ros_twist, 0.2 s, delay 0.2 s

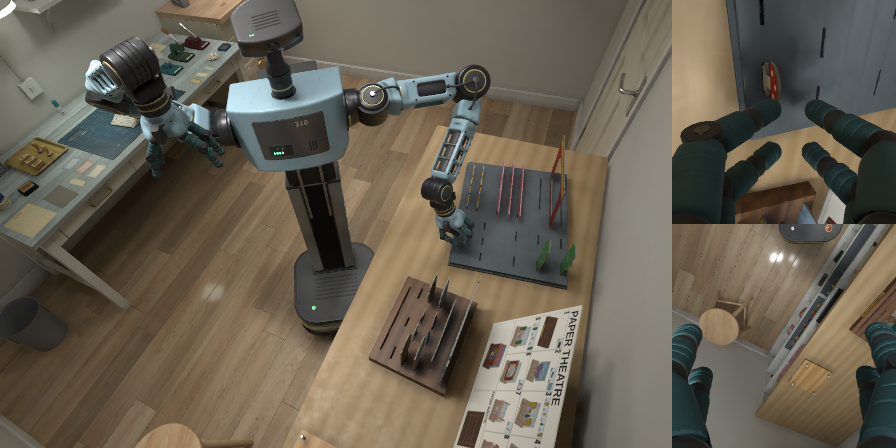R 367 -184 630, 0 0 -100, 0 100 0, 112, tips 19 -66 131, 19 66 131, -19 66 131, -19 -66 131. L 300 461 94, 16 35 -92, 37 85 38, 16, tips 19 22 131, 19 -10 131, -19 -10 131, -19 22 131. Base. Camera 998 146 1162, -61 -5 -79, 8 99 -13

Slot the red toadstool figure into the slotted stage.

right_twist: {linear: {x: 0.002, y: 0.001, z: -0.001}, angular: {x: 0.00, y: 0.00, z: 0.00}}
right_gripper: {position: 0.112}
right_thumb: {thumb_x: 0.000, thumb_y: 0.000, thumb_z: 0.000}
right_index: {index_x: 0.000, index_y: 0.000, index_z: 0.000}
right_middle: {middle_x: 0.000, middle_y: 0.000, middle_z: 0.000}
right_ring: {ring_x: 0.000, ring_y: 0.000, ring_z: 0.000}
left_twist: {linear: {x: 0.001, y: 0.000, z: -0.004}, angular: {x: 0.00, y: 0.00, z: 0.00}}
left_gripper: {position: 0.016}
left_thumb: {thumb_x: 0.000, thumb_y: 0.000, thumb_z: 0.000}
left_index: {index_x: 0.000, index_y: 0.000, index_z: 0.000}
left_middle: {middle_x: 0.000, middle_y: 0.000, middle_z: 0.000}
left_ring: {ring_x: 0.000, ring_y: 0.000, ring_z: 0.000}
cmd_vel: {linear: {x: 0.000, y: 0.000}, angular: {z: 0.00}}
